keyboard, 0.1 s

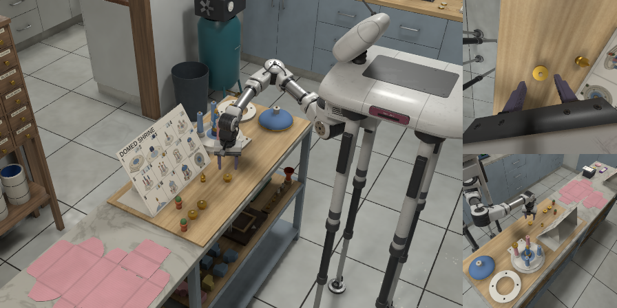R -10 1384 1704, 0 100 0, -100 0 1, 56. Base. Camera 1477, 0 61 79, 100 0 0

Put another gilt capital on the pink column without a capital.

> f13
